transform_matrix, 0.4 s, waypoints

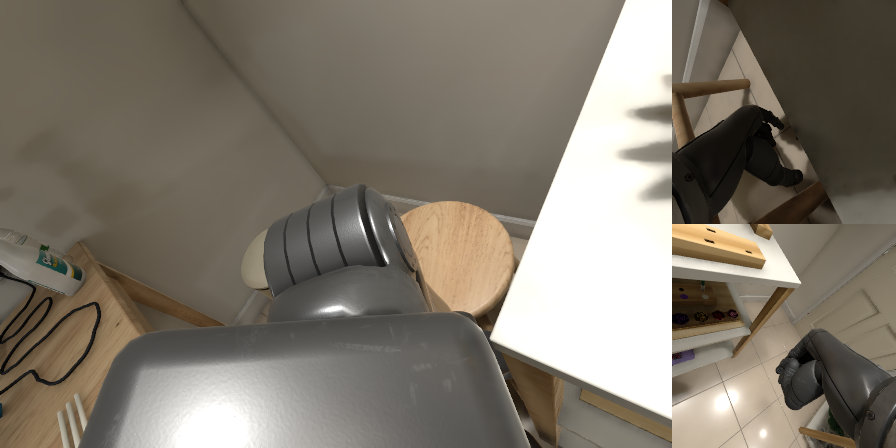R 489 -321 790, 0 0 -100, 100 -7 0, 0, tips 21 44 80, 17 48 125, 6 43 74, -10 40 66, -22 39 60. L 306 304 49, -44 -12 -89, -47 -81 35, 50, tips 15 -3 124, 15 -93 126, 6 -44 75, -10 -41 66, -21 -39 60. Base. Head 86 49. Camera 235 77 1034, -32 66 -68, 87 -7 -48
right matrix: 0.072 0.997 -0.002 0.489 0.997 -0.072 0.000 -0.321 0.000 -0.002 -1.000 0.790; gripper: 0.000; thumb: 0.021 0.044 0.080; index: 0.017 0.048 0.125; middle: 0.006 0.043 0.074; ring: -0.010 0.040 0.066; little: -0.022 0.039 0.060
left matrix: 0.761 -0.475 -0.442 0.306 -0.575 -0.809 -0.121 0.304 -0.300 0.347 -0.889 0.049; gripper: 0.050; thumb: 0.015 -0.003 0.124; index: 0.015 -0.093 0.126; middle: 0.006 -0.044 0.075; ring: -0.010 -0.041 0.066; little: -0.021 -0.039 0.060
base: 0.000 0.000 0.000
head: 1.501 0.851

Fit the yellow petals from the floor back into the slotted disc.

right matrix: 0.070 0.998 0.002 0.489 0.998 -0.070 -0.001 -0.320 -0.001 0.002 -1.000 0.789; index: 0.018 0.048 0.125; middle: 0.006 0.043 0.075
left matrix: 0.779 -0.510 -0.365 0.308 -0.575 -0.813 -0.091 0.308 -0.250 0.281 -0.927 0.039; gripper: 0.041; thumb: 0.015 -0.010 0.124; index: 0.015 -0.088 0.126; middle: 0.006 -0.044 0.074; ring: -0.010 -0.041 0.065
head: 1.498 0.850
